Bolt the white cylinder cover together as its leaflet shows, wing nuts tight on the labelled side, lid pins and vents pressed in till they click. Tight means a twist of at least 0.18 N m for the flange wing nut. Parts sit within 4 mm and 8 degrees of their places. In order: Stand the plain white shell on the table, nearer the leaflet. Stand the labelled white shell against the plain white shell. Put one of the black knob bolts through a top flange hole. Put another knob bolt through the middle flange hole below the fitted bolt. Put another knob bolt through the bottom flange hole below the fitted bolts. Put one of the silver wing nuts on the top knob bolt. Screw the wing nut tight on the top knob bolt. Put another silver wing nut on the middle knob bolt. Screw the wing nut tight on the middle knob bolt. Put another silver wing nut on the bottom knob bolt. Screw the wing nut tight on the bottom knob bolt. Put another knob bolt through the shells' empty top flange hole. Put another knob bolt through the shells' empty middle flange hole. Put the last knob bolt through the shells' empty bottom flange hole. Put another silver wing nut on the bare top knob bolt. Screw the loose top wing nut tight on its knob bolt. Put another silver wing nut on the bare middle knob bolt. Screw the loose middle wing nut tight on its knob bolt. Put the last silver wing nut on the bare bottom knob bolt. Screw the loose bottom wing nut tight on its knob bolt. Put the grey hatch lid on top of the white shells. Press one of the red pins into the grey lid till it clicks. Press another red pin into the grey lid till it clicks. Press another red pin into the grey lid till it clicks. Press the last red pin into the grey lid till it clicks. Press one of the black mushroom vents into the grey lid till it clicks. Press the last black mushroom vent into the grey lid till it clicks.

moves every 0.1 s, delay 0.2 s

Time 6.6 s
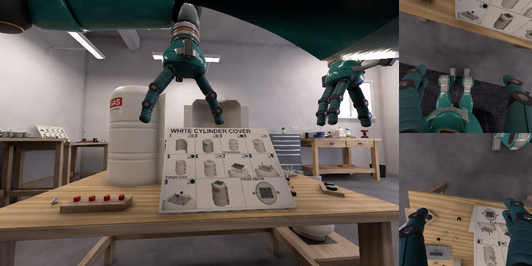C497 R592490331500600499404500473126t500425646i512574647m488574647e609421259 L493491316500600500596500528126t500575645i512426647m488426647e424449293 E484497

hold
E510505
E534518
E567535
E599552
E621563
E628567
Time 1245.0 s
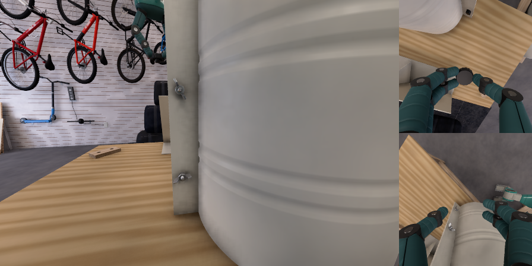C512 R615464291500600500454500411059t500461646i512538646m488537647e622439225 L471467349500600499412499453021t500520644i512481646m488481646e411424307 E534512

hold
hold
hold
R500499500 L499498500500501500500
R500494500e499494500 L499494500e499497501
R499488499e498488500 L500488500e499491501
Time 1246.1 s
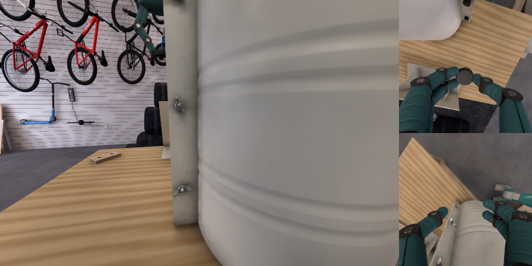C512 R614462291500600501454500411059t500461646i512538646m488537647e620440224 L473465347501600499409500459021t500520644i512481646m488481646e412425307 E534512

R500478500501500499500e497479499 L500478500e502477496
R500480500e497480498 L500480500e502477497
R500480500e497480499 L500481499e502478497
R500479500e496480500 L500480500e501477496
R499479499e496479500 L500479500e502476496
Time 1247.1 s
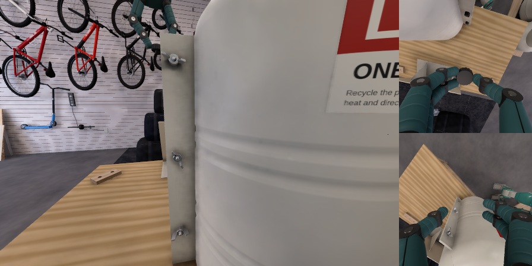C512 R613461288501600501454501411059t500461646i512538646m488537647e614439222 L471464344501600500409501458021t500520644i512481646m488481646e412421300 E534512

R500480499e494478497 L499480500501500500500e502473493
R500480500e493477498 L500480500e503472492
R500481501e491478498 L500481500e504472493
R500485501e490479498 L501484500e506472493
R501490501e489481498 L501489501499500500500e508473493
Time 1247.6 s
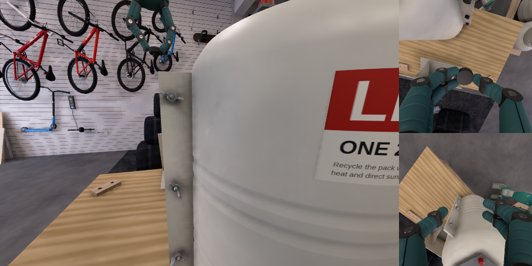C512 R612463287501600501454502411059t500461646i512538646m488537647e610440219 L470466343501600500409501458021t500520644i512481646m488481646e413420295 E534512

R502497501499500500500e491489500 L501496502e507483497
R502503502 L502501502499500500500e505495501
R501506502499500501500 L501504502e502503503
hold
hold
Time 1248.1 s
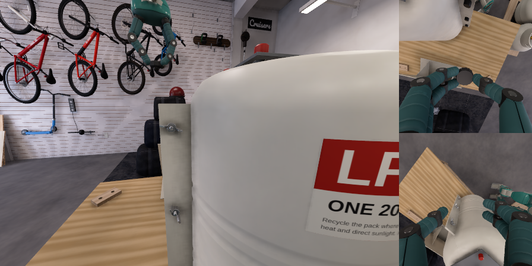C512 R612472287500600500454500411059t500461646i512538646m488537647e605443219 L470474343500600498409499458021t500520644i512481646m488481646e416420292 E534512

hold
L493498501501502498500e489506502
L485497504502504496500e475514504
L473495507504508492500e460523502
L463494510507513488500
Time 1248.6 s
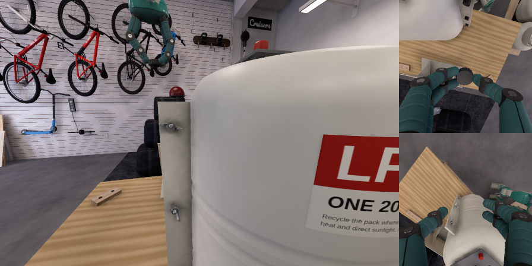C512 R612470287499600500454500411059t500461646i512538646m488537647e605443219 L468473344503600500408502460021t500520644i512481646m488481646e414421293 E534512

L457496511508517484500
L456497511509520481500
L463501510510522481500
L472502507510523480500
L486501502509524480500
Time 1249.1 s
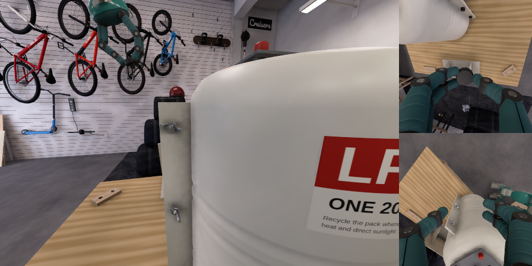C512 R611470287500600500454500411059t500461646i512538646m488537647e605443219 L448471349533594508406533491021t500520644i512481646m488481646e387444294 E534512

L498499496508524481500
L510496489507525482500e496523500
L520492483506526483500e500515503
L527489475505525485500e504510505
L533486469505524487500e507510508
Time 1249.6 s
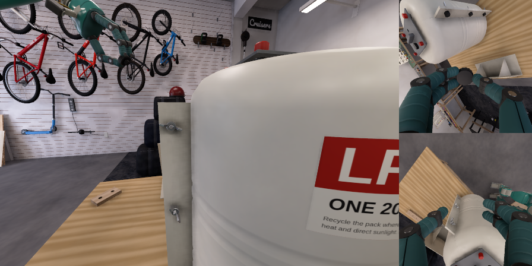C512 R611470287500600500454500411059t500461646i512538646m488537647e605443219 L447470347567574498432563538021t500520644i512481646m488481646e379470295 E534512

L535483464504523490500
L534483460502522493500
L534484456501520496500t500472487i500525489
L531487457501517500500
L523491467500512502500
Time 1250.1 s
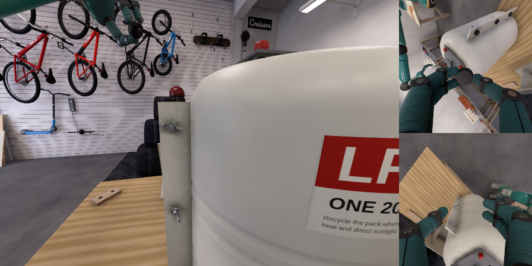C512 R611470287500600500454500411059t500461646i512538646m488537647e605443219 L465462327574561471469569565021t500520644i512481646m488481646e382471299 E534512

L514495479500506502500
L510497484500504503500
L510498486500503503500e501476493
L510498486500503503500e502478494
L510498485500504503500e506489502
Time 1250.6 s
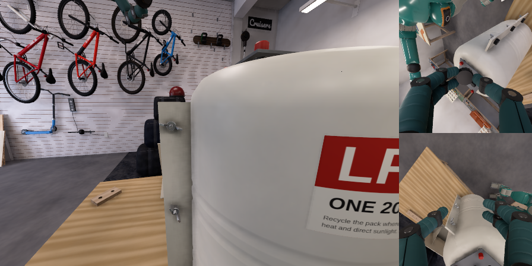C512 R611470287500600500454500411059t500461646i512538646m488537647e605443219 L476458312565564459478567570021t500520644i512481646m488482646e385460300 E534512

L512499484500503505500e513506516
L515501483500502507500e522516527
L517501482500501508500e527515529
L519503482501500511500e533513529
L526506481501496516500e545502530
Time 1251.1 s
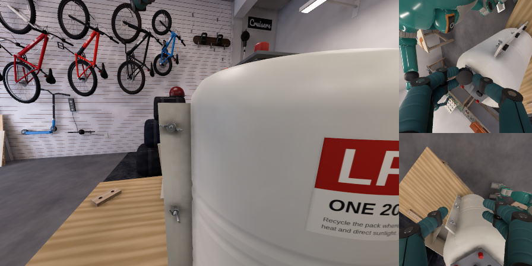C512 R611470287500600500454500411059t500461646i512538646m488537647e605443219 L483458303555571456475565572021t500520644i512481646m488482646e391458304 E534512

L534508482502491520500e552488526
L538512488503486523500e556481521
L539512495504481523500
L540511500504477521500
L539511504504474519500
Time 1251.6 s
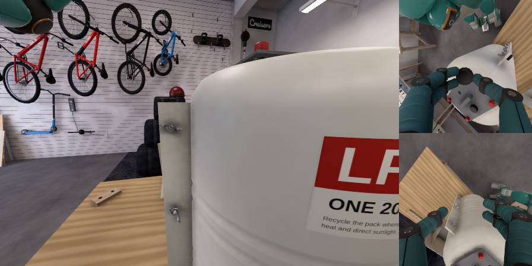C512 R611470287500600500454500411059t500461646i512538646m488537647e605443219 L499463295532588466443547567021t500520644i512481646m488482646e416456319 E534512

L538509507504472516500
L539508508505471514500e545479495
L539506508505471513500e541475490
L539505508505470511500e541476487
L537505507505472509500
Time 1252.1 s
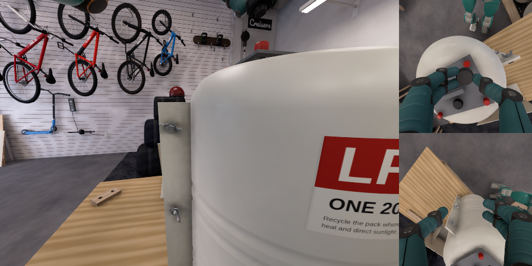C512 R611470287500600500454500411059t500461646i512538646m488537647e605443219 L520469299512598485406516530021t500520644i512481646m488482646e445446321 E534512

L532507505504475507500e533487487
L524509504503481504500
L516511503502487502500
L508512502501493501500
L503511501
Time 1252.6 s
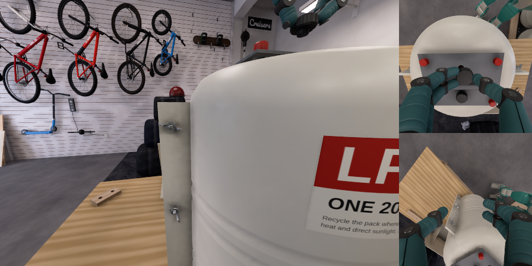C512 R611470287500600500454500411059t500461646i512538646m488537647e605443219 L537473302501600496401500486021t500520644i512481646m488482646e465437315 E534512

L501508500
L500505500
hold
hold
L500502500
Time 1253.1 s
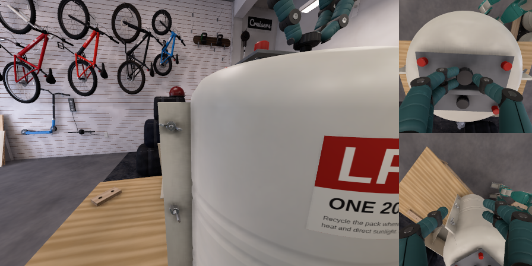C512 R611470287500600500454500411059t500461646i512538646m488537647e605443219 L538478302500600497402500482021t500520644i512481646m488482646e467439315 E534512

L500504500
L500505500
L500506501
L500506501
L500504500
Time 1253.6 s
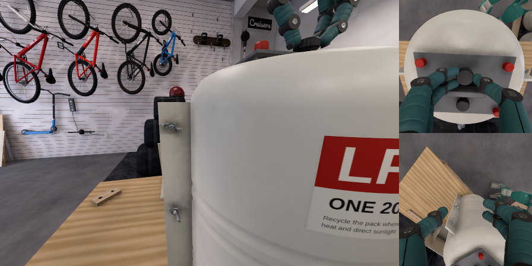C512 R611470287500600500454500411059t500461646i512538646m488537647e605443219 L539479302500600497402500482021t500520644i512481646m488482646e467439315 E534512

L500502500
hold
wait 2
L500501500
hold
L501502500
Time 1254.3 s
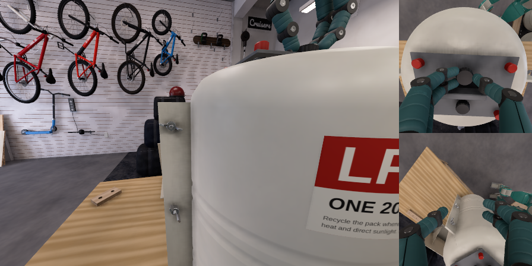C512 R611470287500600500454500411059t500461646i512538646m488537647e605443219 L538481303500600497402500482021t500520644i512481646m488482646e466440316 E534512

L501503500
L500504500
hold
L500501500
hold
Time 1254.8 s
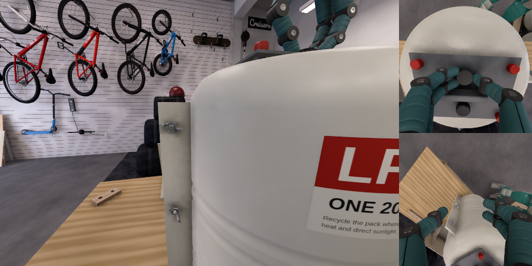C512 R611470287500600500454500411059t500461646i512538646m488537647e605443219 L539482303500600497402500482021t500520644i512481646m488482646e466441316 E534512

hold
L500501500
L500503500
L500504500
L500506500
L499507500
L499508500
